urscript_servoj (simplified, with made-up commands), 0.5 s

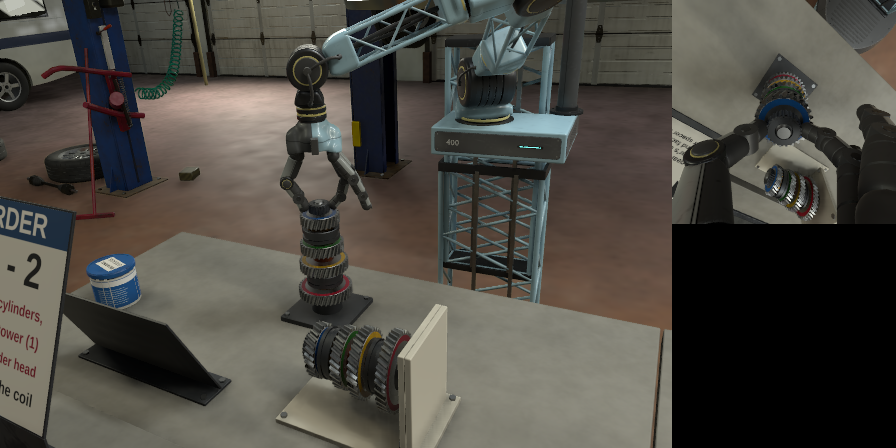R joints -30 56 -75 103 -122 -70 -3, 683 -200 1192, 0 -1 -100, -52 86 0, 39, tips 0 -32 176, 30 98 175, 0 30 178, -30 99 175. Torso joints 695. Base. Camera 1664 372 1628, -81 -44 -40, -45 89 -7
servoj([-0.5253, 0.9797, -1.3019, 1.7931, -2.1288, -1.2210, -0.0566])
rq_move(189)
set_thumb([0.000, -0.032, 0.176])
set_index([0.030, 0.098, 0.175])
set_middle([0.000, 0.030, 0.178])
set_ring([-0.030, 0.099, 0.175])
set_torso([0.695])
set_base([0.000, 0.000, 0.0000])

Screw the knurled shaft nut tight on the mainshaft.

servoj([-0.5573, 1.1006, -1.4284, 1.7915, -2.0145, -1.3434, 0.7722])
rq_move(214)
set_thumb([0.000, -0.019, 0.172])
set_index([0.030, 0.095, 0.176])
set_middle([0.000, 0.009, 0.172])
set_ring([-0.030, 0.095, 0.176])
